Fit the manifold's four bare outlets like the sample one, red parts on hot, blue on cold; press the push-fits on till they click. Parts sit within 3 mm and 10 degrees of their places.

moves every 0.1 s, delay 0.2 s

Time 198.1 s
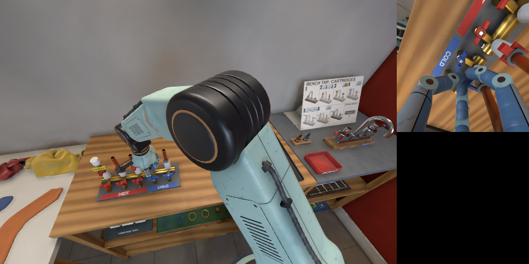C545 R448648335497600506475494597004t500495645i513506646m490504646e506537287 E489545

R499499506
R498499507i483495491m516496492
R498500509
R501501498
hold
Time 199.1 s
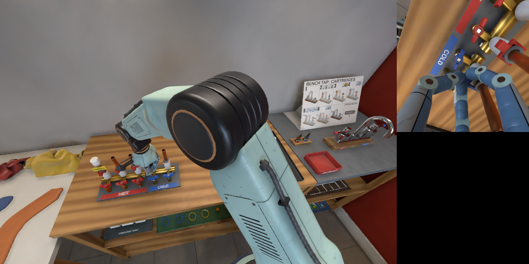C545 R448647337497600506475494597004t500494645i513506646m490503646e506537287 E489545

R500499497
R500499498
hold
hold
R502500494
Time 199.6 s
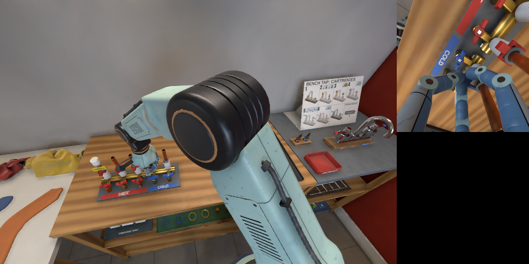C545 R448647336497600506475494597004t500494645i513506646m490503646e506537287 E489545

R502500490
R502500492t500507496i484494491
hold
hold
hold
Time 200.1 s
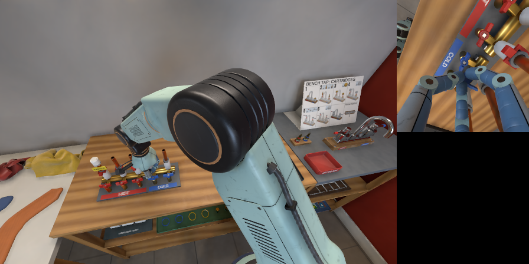C545 R449647333497600506475493597004t500494645i513506646m490503646e507535286 E489545

R499500502
R499500504499500499500
R499500505
R499500504
R500500503
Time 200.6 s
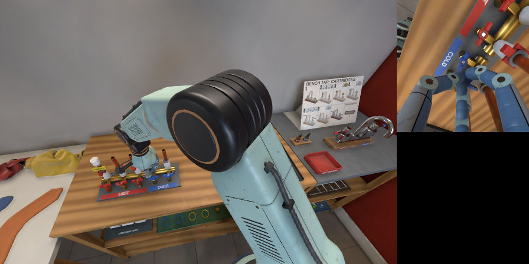C545 R448647334498600505475495597004t500494645i513506646m490503646e506536286 E489545

R500502501
R500503501m517495490
hold
R499500502
R499499503
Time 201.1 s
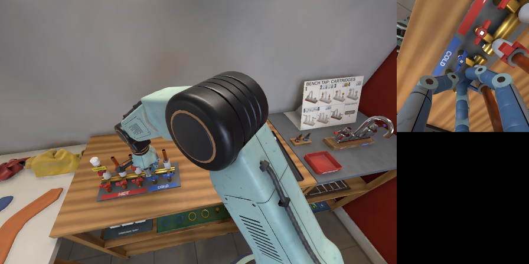C545 R448648335498600505475495597004t500494645i513506646m491503646e506537287 E489545

R499499505
R499500506
R499500506
R499500505
R499500505
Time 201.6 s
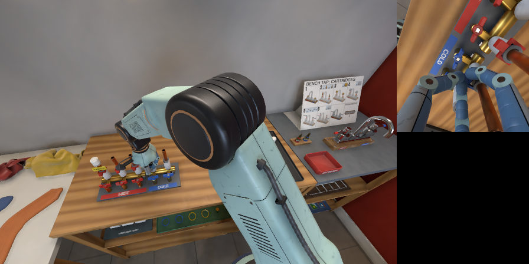C545 R448647338498600505475495597004t500494645i513506646m491503646e505538288 E489545

R499500505
hold
R500499500
R500499499
hold
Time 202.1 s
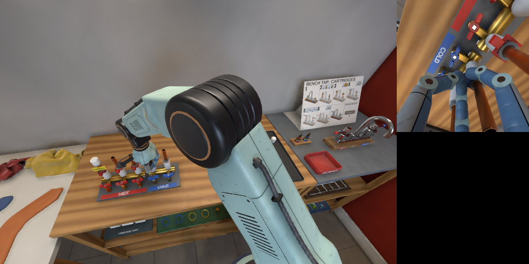C545 R447647340498600505475495597004t500494645i513506646m491503646e505539289 E489545

hold
Rt500506497i485495492m515495492
Rt500503499i493498497m507498497
Rt500499500i501500500m499500500
Rt500498500i502501500m498501500
Rt500496500i504502500m496502500
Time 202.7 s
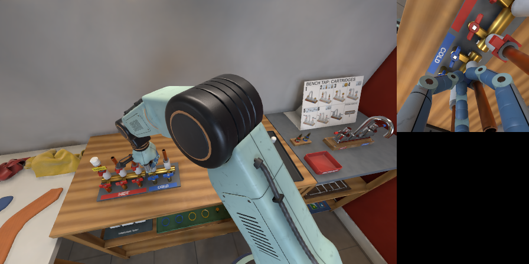C545 R447647339498600505475495597005t500493646i513506646m490503646e505539289 E489545

Rt500488500i507505500m493505500
Ri506505500m494506500
Ri502503500m496505500
Rt500497501i498500501
R500498496
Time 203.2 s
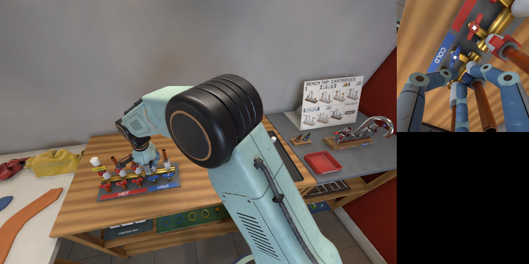C545 R447647339498600505475495597024t500481646i520511646m483509646e505539289 E489545

R501495490
R502489483
R504483479500499500500
R504486482
R503493486
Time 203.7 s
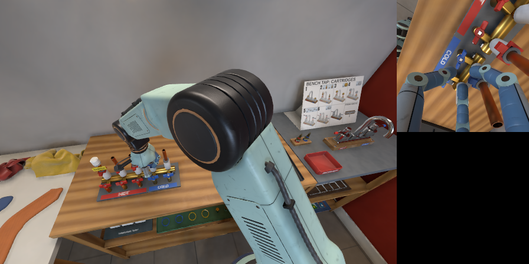C545 R448643333498600505475494597024t500480647i518510647m482510646e508534284 E489545

R501498492
hold
hold
R503496497500504500500t500498500i501501500m498501501
R508491494500509500500t500489500i509506500m491505501
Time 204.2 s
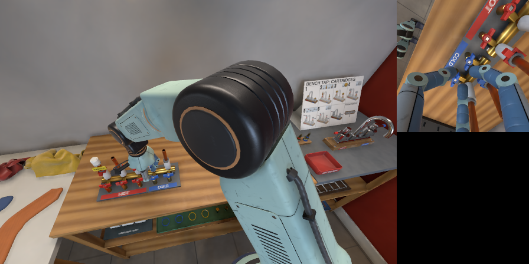C545 R449641329498600505475494597024t500480647i518510647m482510646e509532282 E489545

R520487497500515500500
R532486503499521500500m493504500
R539490511499524500500
R541495517499525499500
R541498520499526499500
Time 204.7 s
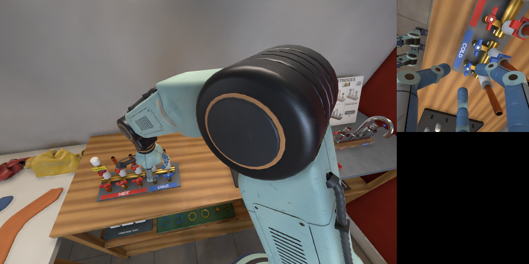C545 R462635330499600505506495600044t500470647i526515647m474515647e518526279 E489545

R541500521500526499500
R541502522500526499500
R541503524500526499500
R539503524500526500500
R539504524500526500500
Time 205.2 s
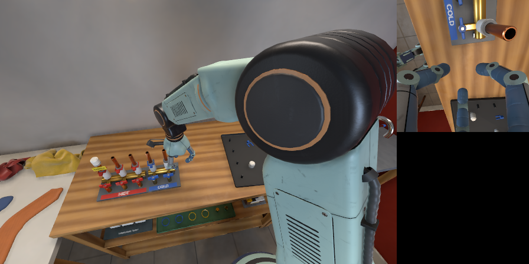C545 R484635341501600503552496585045t500469647i527516647m474515647e527524282 E489545

R539505525500526499500
R539506525500526499500
R539506526500526500500
R538506525500525500500
R538507525500526500500
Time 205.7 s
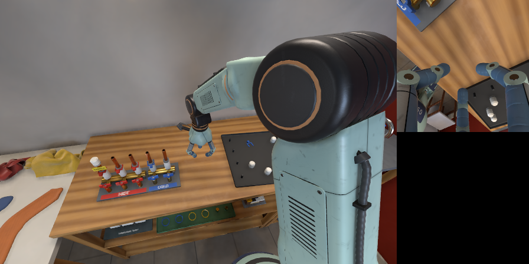C545 R504638354502600502584497554045t500469647i527516647m474515647e532526287 E489545

R537507526500526500500
R537508526500525499500
R537508526501525499500
R538509526501526500500
R538509526500526500500
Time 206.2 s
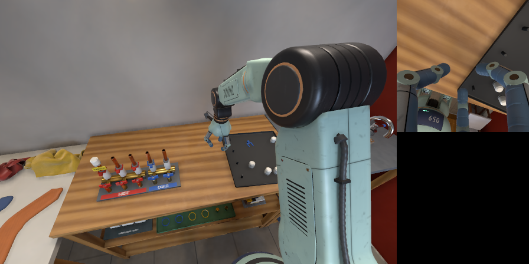C545 R527642369502600500600498503045t500469647i527516647m474515647e540532298 E489545

R538510527500526500500
R536511526501526500500
R536511526501526500500
R537512526501526499500
R536513526501526499500
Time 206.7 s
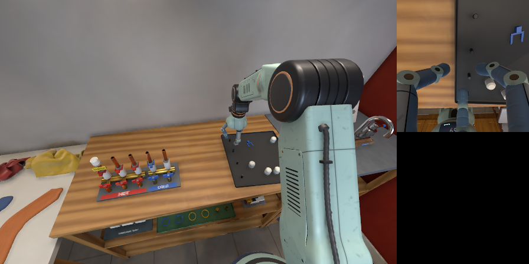C545 R547648384500600499589499455045t500469647i527516647m474515647e549541310 E489545

R535515526501526500500
R536517526501526500500
R535518525501525500500
R529519522501523500500
R522520517501519500500
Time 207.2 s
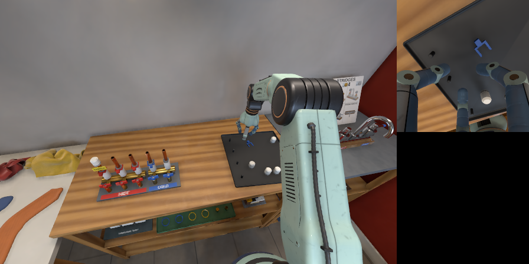C545 R566656398500600499557500418045t500469647i527516647m474515647e558555320 E489545

R513517510501513499500
R505511504501508499500
R502506501
R501502500500501500500
hold
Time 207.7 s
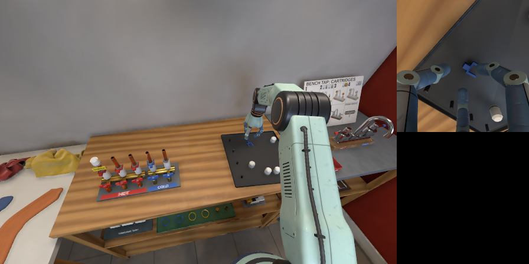C545 R573663403500600500538500407045t500469647i527516647m474515647e562564325 E489545

hold
R499506500t500505500i495497500m505497500
R498513500
R499519500500501500500t500505500i495497500
R499522500t500505500i495497500m505497500
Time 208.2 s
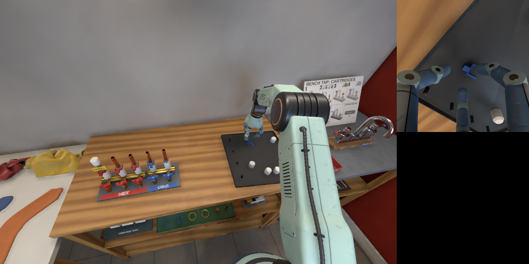C545 R573666403500600500538500407038t500473647i524514647m476513647e562565326 E489545

R500518500t500505500i495497500m505497500
R500511500t500505500i495497500m505497500
R500505500t500505500i494497500m505497500
Rt500505500i494497500m505497500
R500500500t500505500i494497500m505497500
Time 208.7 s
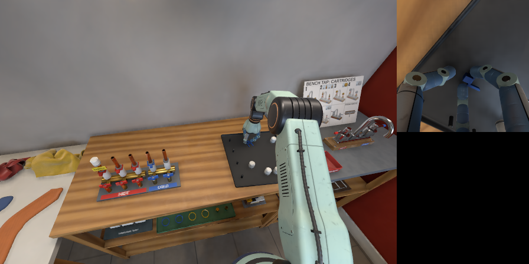C545 R573674403500600500537500407023t500480647i517510647m483509647e562570328 E489545

Rt500505500i494496499m505497499
Rt500505500i494496499m506497499
Rt500505500i499499499m501500499
Rt500505500
Rt500505500m501501499
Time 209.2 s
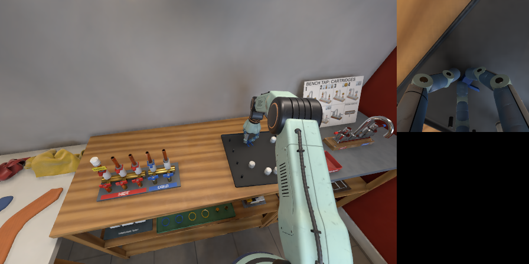C545 R573674403500600500537500407011t500488647i512506648m487506647e562569328 E489545

Rt500505500
Rt500505500
Rt500502498i494498497m505498498
Rt500505496i489494494m510495495
Rt500509494i484491491m515492491
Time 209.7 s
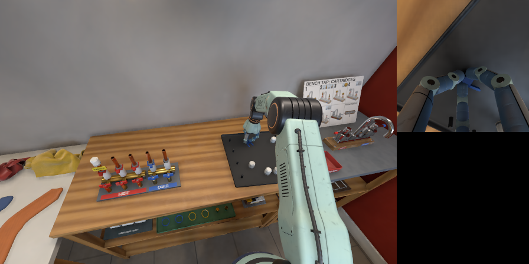C545 R573674403500600500537500407007t500494647i512507647m487507647e562569328 E489545

Rm515493491
Rt500508495i485494492
hold
R499499500
R498494498500497500500
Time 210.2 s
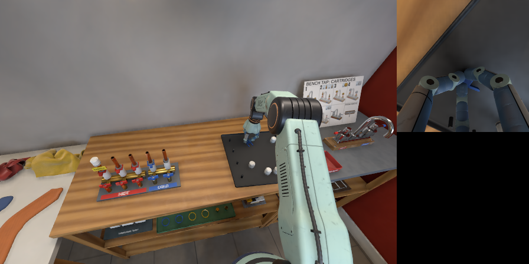C545 R573674403500600500537500407003t500495645i511505646m488505646e562569328 E489545

R494489495500493500500
R485484488500485500500
R476482481500478500500
R470481477500474499500
R468482475499473499500
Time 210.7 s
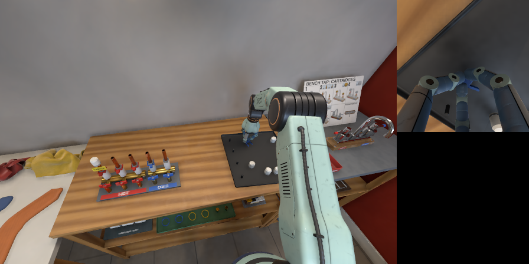C545 R566668398500600500555500417003t500495645i511505646m488505646e558560323 E489545

R467483474499473500500
R467485475499473500500
R466485474499472500500
R466486474499472500500
R466486475499473500500
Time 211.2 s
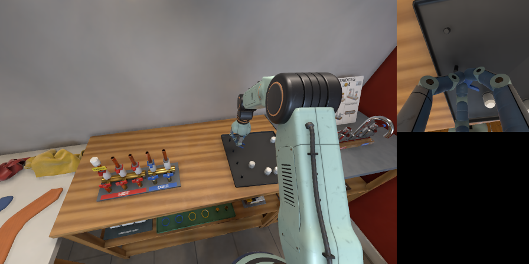C545 R548659384502600501590499456003t500495645i511505646m488505646e549545313 E489545

R466487475499473500500
R465487474499472500500t500507496i485493491m515494492
R465487474499472500500
R466488475499473500500
R466489475499473500500
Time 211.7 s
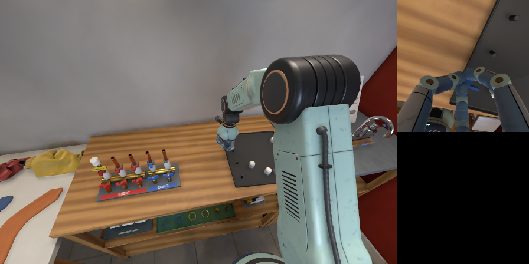C545 R530651370502600501600498507003t500495645i511505646m488505646e540535302 E489545

R465489475500473500500
R464489475500473500500
R464490475499472500500
R464491476499472500500
R464491476500473500500
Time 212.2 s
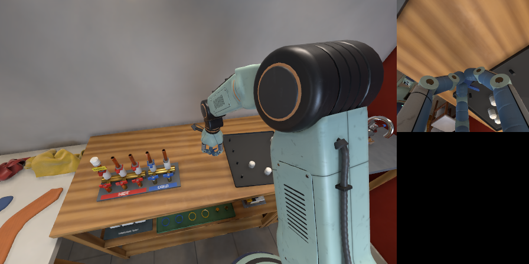C545 R510646356503600502583496556003t500495645i511504646m488505646e534528292 E489545

R463491476500473500500t500506497
R463492476500473500500
R463494477500473500500
R462495478500472500500
R462497479500473501500
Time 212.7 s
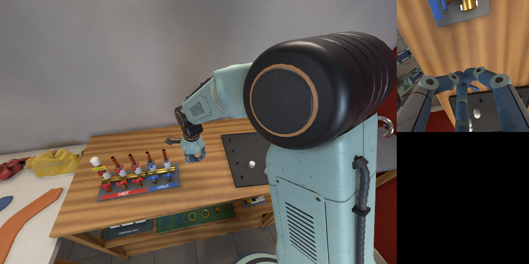C545 R490641343502600505544495590004t500495645i511504646m488505645e528525284 E489545

R460500481500473501500
R460504484500473500500
R467510492499476500500
R475514499499480501500
R485513503500486501500
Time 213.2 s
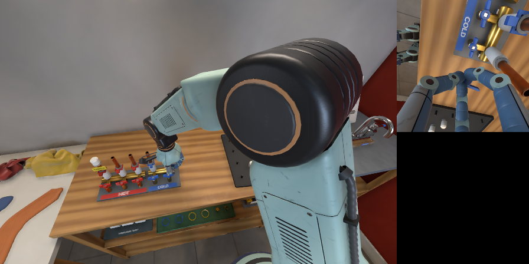C545 R470642334500600506495494600004t500495645i511504646m488505645e519528282 E489545

R494510505500492501500
R499505503500496501500
hold
R500500500
hold
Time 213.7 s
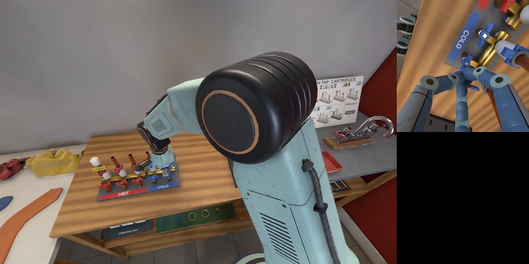C545 R465647335498600505480494598004t500495645i511504646m488505645e516530285 E489545

hold
R499500502500502500500
R499500505500503500500
R498500506500503500500
R498500505501503500500
R499501504
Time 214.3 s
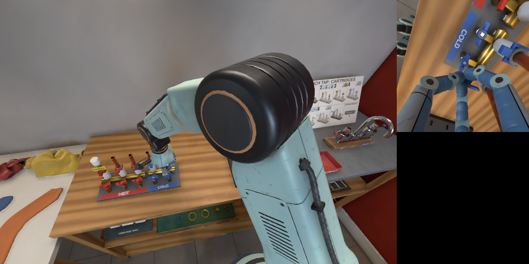C545 R465647337499600505484495599004t500495645i511504646m488505645e515531286 E489545

R499501502
R499502501
R500503501
R500502501
R500500502
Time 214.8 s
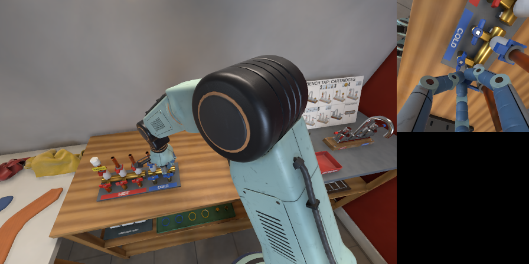C545 R464648338499600506485494599004t500495645i511504646m488505645e514532287 E489545

R499499504
R499499506
R499500506
R499500505
R499500505
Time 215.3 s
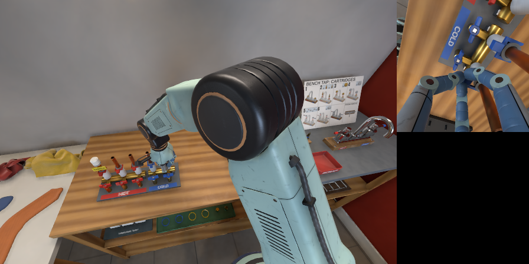C545 R464647340499600506485494599004t500495645i511504646m488505645e514533288 E489545

R499500506
R499500504
R500499500
R500499498
hold
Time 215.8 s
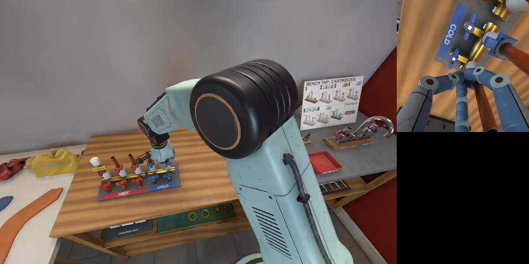C545 R463647342499600506485494599004t500495645i511504646m488505645e514534289 E489545

hold
hold
Rt500503499i491496496m509497496
Rt500501500i499500500m501500500
Rt500498500i502501500m498501500
Rt500496500i503502500m497502500
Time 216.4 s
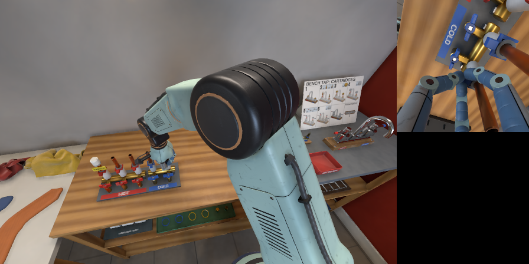C545 R463647342499600506485494599005t500494646i511504646m488505646e514533288 E489545

Rt500488500i507504500m493505500
Rt500488500i507506500m493506500
Rt500491500i503504500m497504500
Rm501501500
R501498498t500498501
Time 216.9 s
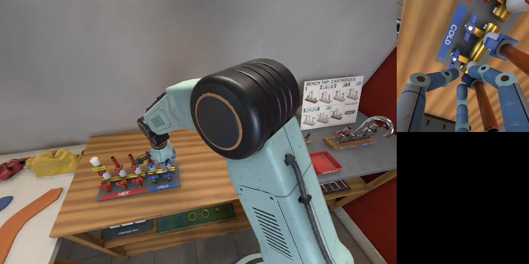C545 R463647342499600506485494599025t500482646i518510646m481510646e514533288 E489545

R503496492
R504491486
R505485481
R504484481m500500501
R503491484
